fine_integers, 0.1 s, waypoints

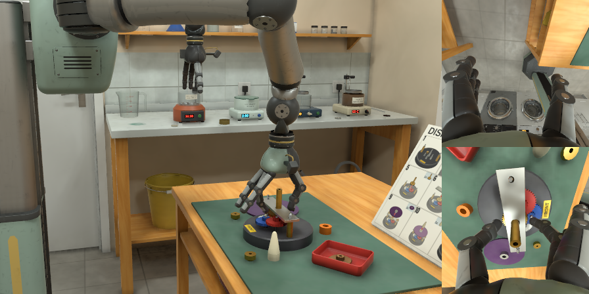R 494 -216 937, -2 -2 -100, -100 1 2, 49, tips 0 -34 145, 23 96 135, 0 33 147, -23 93 137. L 441 429 1165, 0 0 -100, 0 -100 0, 126, tips 0 76 145, 23 -74 147, 0 -74 147, -23 -74 147. Base. Camera 59 -1200 1320, 28 94 -22, 96 -28 1
49444,-21579,93666,21907,-22182,-9,4870,0,-3360,14473,2303,9561,13514,0,3281,14654,-2303,9304,13678,44056,42937,116522,31401,0,-28,12610,0,7574,14486,2303,-7409,14653,0,-7409,14653,-2303,-7409,14653,0,0,0

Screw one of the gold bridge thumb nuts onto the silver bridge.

49522,-21608,94445,21867,-22122,-218,4002,0,-2915,14474,2303,10271,12887,0,2772,14654,-2303,10279,12950,44058,42915,116521,31407,1,-13,12610,0,7574,14486,2303,-7410,14652,0,-7410,14652,-2303,-7410,14652,50,53,-1
